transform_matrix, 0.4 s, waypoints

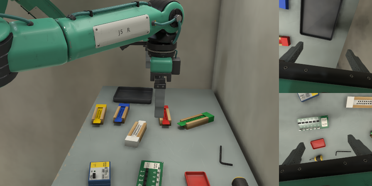R 679 -217 1018, 0 0 -100, 0 100 0, 110. L 637 321 974, 0 0 -100, 0 100 0, 110. Camera 667 -887 1304, -5 93 -37, 100 6 2
right matrix: -1.000 -0.001 -0.001 0.679 -0.001 1.000 0.000 -0.217 0.001 0.000 -1.000 1.018; gripper: 0.110
left matrix: -1.000 -0.001 -0.002 0.637 -0.001 1.000 0.000 0.321 0.002 0.000 -1.000 0.974; gripper: 0.110

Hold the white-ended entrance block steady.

right matrix: -0.996 0.092 0.000 0.675 0.092 0.994 0.063 -0.212 0.006 0.063 -0.998 1.009; gripper: 0.066
left matrix: -0.993 0.118 -0.004 0.637 0.118 0.993 0.000 0.301 0.004 -0.001 -1.000 0.969; gripper: 0.069
